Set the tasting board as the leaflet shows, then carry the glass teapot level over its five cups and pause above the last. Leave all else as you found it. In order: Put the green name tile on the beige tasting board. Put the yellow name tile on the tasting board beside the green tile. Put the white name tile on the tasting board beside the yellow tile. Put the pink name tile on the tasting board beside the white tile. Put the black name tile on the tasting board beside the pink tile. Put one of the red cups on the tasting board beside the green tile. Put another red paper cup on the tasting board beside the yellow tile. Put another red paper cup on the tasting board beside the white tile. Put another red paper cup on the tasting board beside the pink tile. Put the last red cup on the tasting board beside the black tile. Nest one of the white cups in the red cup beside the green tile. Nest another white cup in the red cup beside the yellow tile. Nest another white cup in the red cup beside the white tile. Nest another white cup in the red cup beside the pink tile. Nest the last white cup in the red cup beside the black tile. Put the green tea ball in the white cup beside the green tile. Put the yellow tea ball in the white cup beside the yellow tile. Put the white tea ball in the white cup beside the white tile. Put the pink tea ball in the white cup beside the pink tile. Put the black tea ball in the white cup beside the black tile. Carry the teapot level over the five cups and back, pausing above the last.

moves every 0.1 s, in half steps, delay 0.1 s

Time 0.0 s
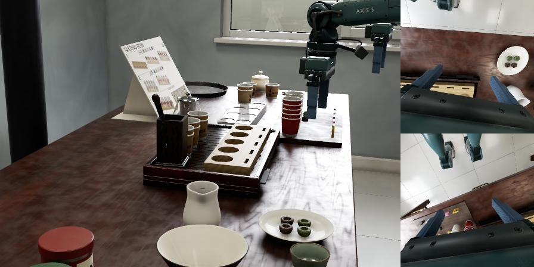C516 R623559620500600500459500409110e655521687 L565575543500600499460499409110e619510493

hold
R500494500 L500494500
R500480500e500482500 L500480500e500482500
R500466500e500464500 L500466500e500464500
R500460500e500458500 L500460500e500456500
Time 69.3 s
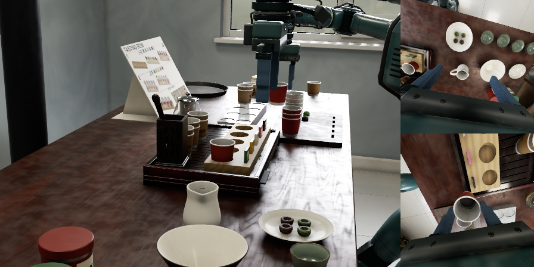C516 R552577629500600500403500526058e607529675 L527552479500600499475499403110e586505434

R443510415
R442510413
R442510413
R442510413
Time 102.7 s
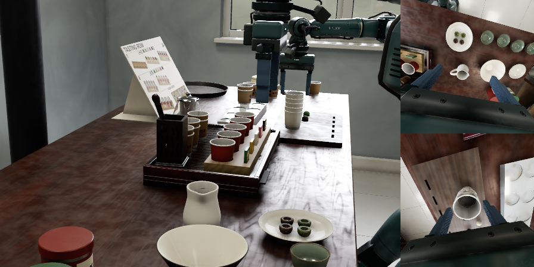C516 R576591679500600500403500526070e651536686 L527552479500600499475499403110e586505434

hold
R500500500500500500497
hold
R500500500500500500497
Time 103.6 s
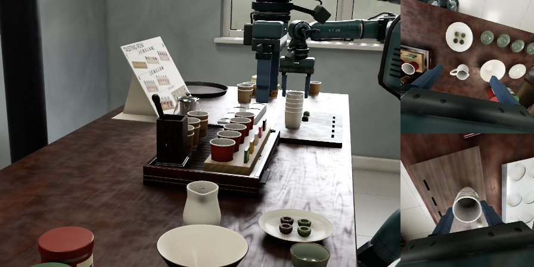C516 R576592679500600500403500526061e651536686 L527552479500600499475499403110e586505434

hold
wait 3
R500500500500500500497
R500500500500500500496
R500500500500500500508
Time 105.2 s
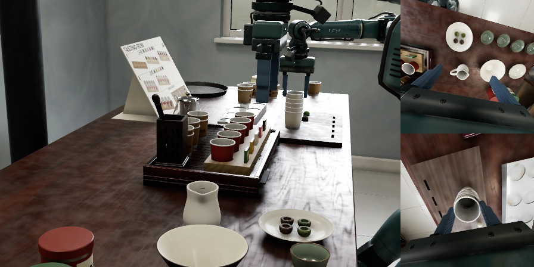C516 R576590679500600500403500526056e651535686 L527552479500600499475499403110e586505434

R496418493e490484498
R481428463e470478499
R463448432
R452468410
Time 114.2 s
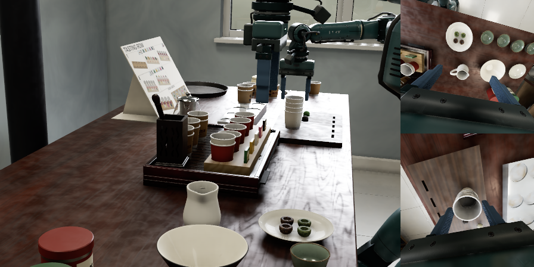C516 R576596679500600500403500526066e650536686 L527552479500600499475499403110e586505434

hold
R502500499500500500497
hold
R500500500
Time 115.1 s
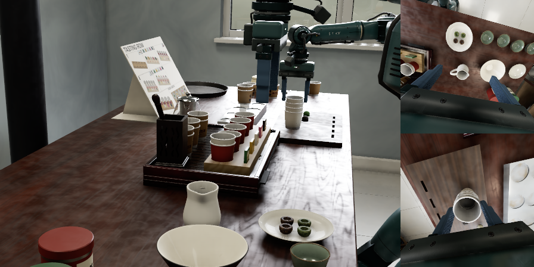C516 R576596679500600500403500526059e651536686 L527552479500600499475499403110e586505434

R500500500500500500508
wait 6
R500500500500500500508
hold
R500488500
R500468500
R500442500
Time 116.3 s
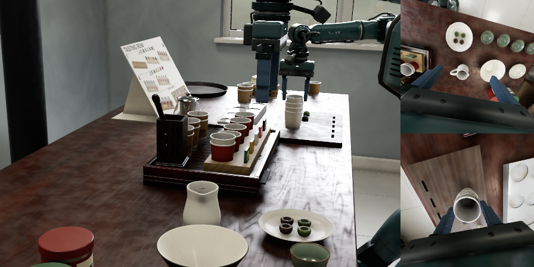C516 R576593679500600500403500526058e651536686 L527552479500600499475499403110e586505434

R497420499
R484422474e476480501 Le500502500
R463438438e448474500
R448458412
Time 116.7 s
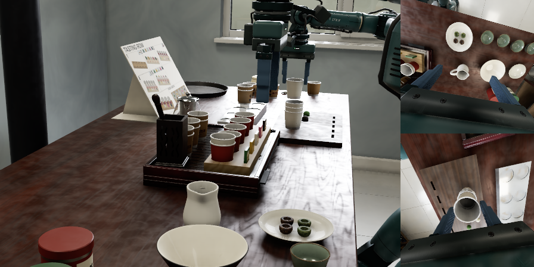C516 R572577673500600500403499526058e646532686 L528552480500600499475499403110e586505434

R443476403
R445490402
R442494401
R442496401e410480474
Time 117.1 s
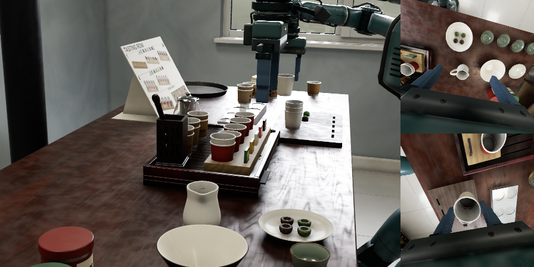C516 R560574652500600500403500526058e627528684 L528552479500600499475499403110e586505434

R442498401e412482469
R442496401e410482461
R442496401
R442496401
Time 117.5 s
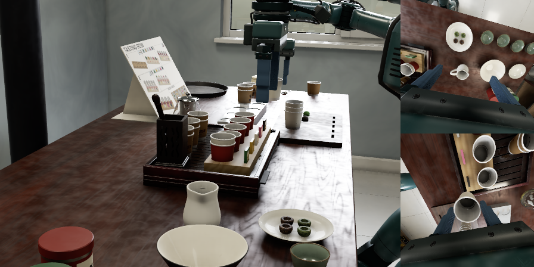C516 R548573631500600500403500526058e608524675 L527552479500600499475499403110e586505434

R442496401
R442496401
R442496401
R442498401
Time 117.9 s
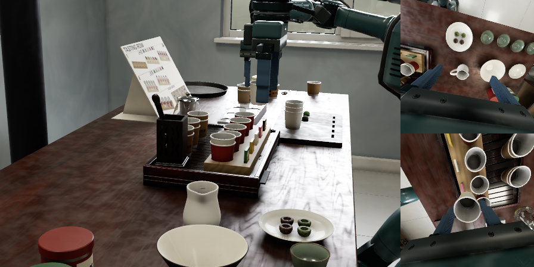C516 R536572610501600500403501526058e590523660 L527552479500600499475499403110e586505434

R442498401e435490412
R442500401e440490405
R442504401
R445520407
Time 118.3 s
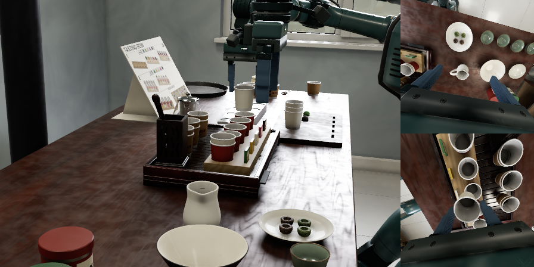C516 R523572588501600500403501526058e577522640 L527552479500600499475499403110e586505434

R450534416
R466540443
R485538476
R496526500
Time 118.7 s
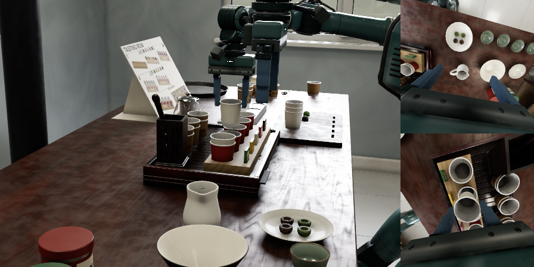C516 R516580575501600500403500526058e571526626 L527552479500600499475499403110e586505434

hold
hold
hold
hold
hold
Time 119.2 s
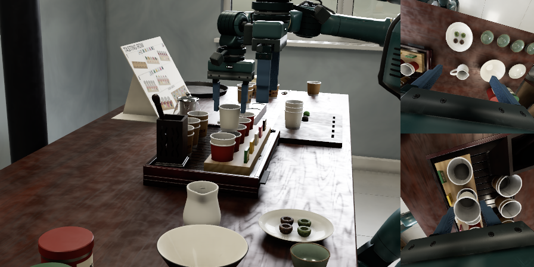C516 R516581576500600500403500526058e571527627 L527552479500600499475499403110e586505434

R500520500
R502540499
R502554499
R502554499
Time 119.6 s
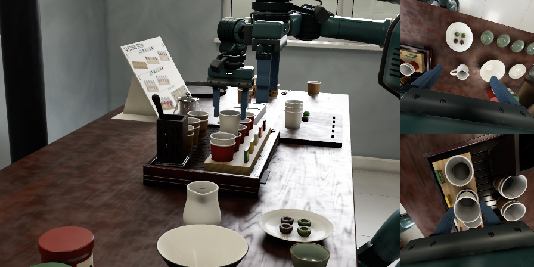C516 R516588576500600500403500526058e571530627 L527552479500600499475499403110e586505434

R500544500
R500530500
R500516500
hold
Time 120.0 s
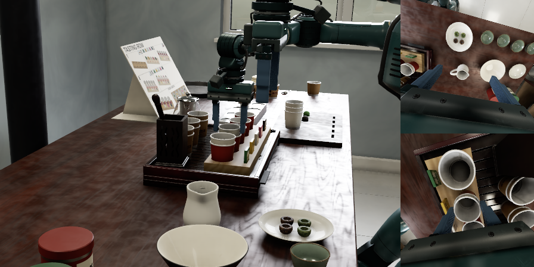C516 R516595576500600500403500526058e571534627 L527552479500600499475499403110e586505434

hold
hold
R500498500500500500515
hold
R500500500
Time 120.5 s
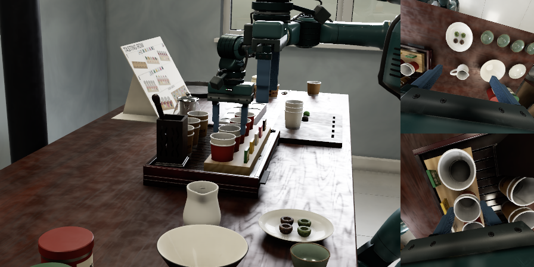C516 R516595576500600500403500526068e571534627 L527552479500600499475499403110e586505434

hold
hold
hold
R500484500
R503466505
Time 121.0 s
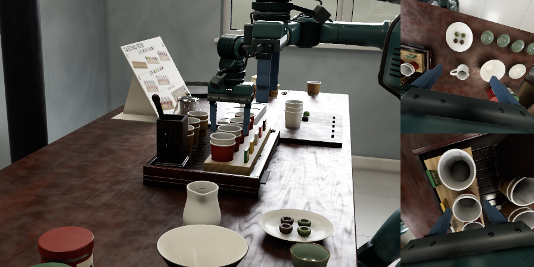C516 R516595576500600500403500526073e571534627 L527552479500600499475499403110e586505434

R520456535
R539456568
R551466591
R557480597
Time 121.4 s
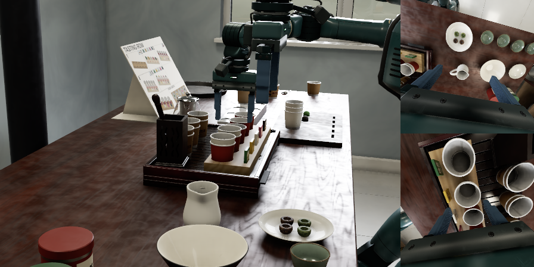C516 R522586585500600500403500526073e576528641 L527552479500600499475500403110e586505434

R558490600
R558494600
R558496600
R558498600
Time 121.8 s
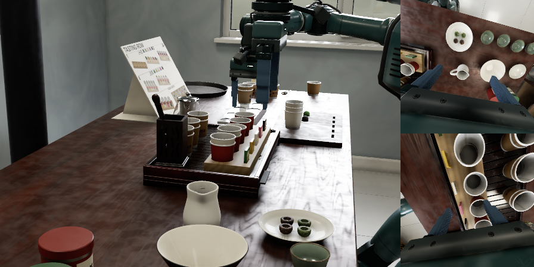C516 R534584607499600500403499526073e590528661 L527552479500600499475500403110e586505434

R558498600e582494572
R558498600
R558496600
R558498600
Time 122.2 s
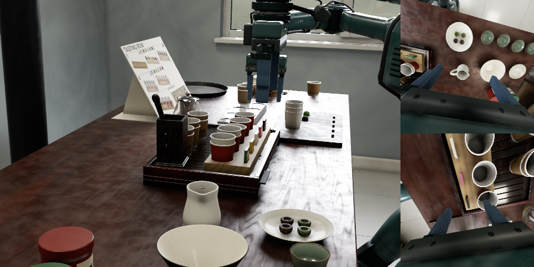C516 R547583628499600500403499526073e608528676 L527552479500600499475500403110e586505434

R558498599
R558496599
R556496600
R556498600
